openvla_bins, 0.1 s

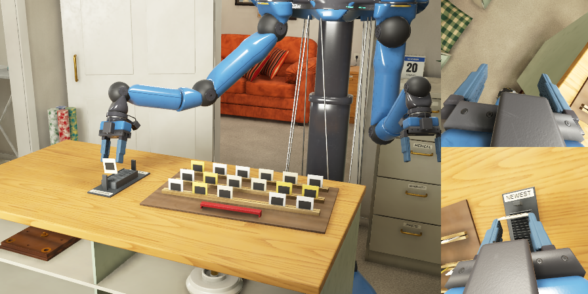R -354 39 1648, -8 98 -16, -90 0 43, 49. L 621 33 1543, 1 98 -19, -100 0 -5, 94. Base. Camera 629, 1 -96 -30

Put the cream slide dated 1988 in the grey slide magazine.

127 133 130 128 128 128 120 128 128 128 128 128 128 255 128 128 128
